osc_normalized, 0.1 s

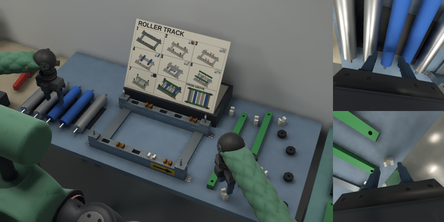R 522 -463 74, 0 -1 -100, -68 -73 0, 48. L 622 344 88, 0 0 -100, 1 -100 0, 57. Base. Camera -390 -682 1322, 65 32 -69, 43 -90 -1

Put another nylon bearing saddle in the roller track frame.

[-0.002, -0.001, -0.061, 0.000, 0.001, 0.007, 0.13, 0.000, 0.000, 0.000, 0.000, 0.000, 0.000, -0.03, 0.000, 0.000, 0.000]
